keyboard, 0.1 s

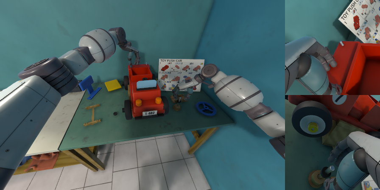R 293 493 533, 1 100 0, -96 1 28, 45, tips 21 25 153, 34 91 154, 9 91 154. L -74 334 780, 0 100 0, -58 0 -81, 48, tips 21 -24 154, 34 -92 155, 9 -92 155. Base. Head -9 41. Camera 1413, 0 66 75, 100 0 0

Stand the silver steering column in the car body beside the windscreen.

R> a1 f8 s1
